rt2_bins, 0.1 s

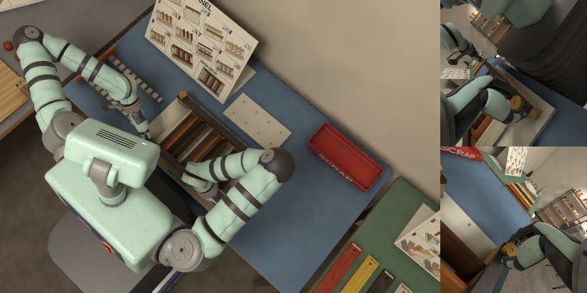R 257 -182 909, 0 0 -100, 4 -100 0, 24, tips 13 21 104, 20 57 105, 5 58 105. L 258 185 909, -1 1 -100, 19 98 1, 23, tips 13 -21 104, 20 -58 106, 5 -57 106. Base. Camera 6 -306 2305, 27 18 -95, 67 -74 5

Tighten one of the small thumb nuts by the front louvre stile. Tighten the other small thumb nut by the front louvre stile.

0 128 128 128 129 128 131 186 128 127 128 128 129 127 128 130 128 128 128 128 129 128 129 230 128 128 127 128 128 128 128 127 127 128 128 128
